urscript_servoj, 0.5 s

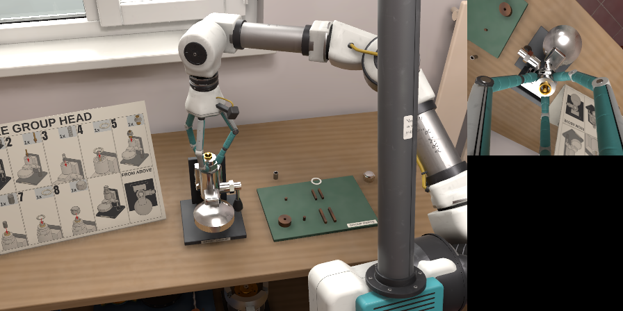R joints 150 -5 -117 63 -39 88 145, 569 180 187, 0 0 -100, -2 100 0, 29, tips 0 -21 198, 18 10 199, -18 11 199. Torso joints 141. Base. Camera -351 365 928, 76 -20 -61, -27 -96 -2
servoj([2.6116, -0.0873, -2.0482, 1.0918, -0.6848, 1.5276, 2.5261])
rq_move(212)
set_thumb([0.000, -0.021, 0.198])
set_index([0.018, 0.010, 0.199])
set_middle([-0.018, 0.011, 0.199])
set_torso([0.141])
set_base([0.000, 0.000, 0.0000])

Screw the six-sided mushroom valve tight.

servoj([2.6116, -0.0890, -2.0501, 1.0885, -0.6828, 1.5280, 2.5316])
rq_move(233)
set_thumb([0.000, -0.013, 0.196])
set_index([0.007, 0.004, 0.196])
set_middle([-0.008, 0.004, 0.196])
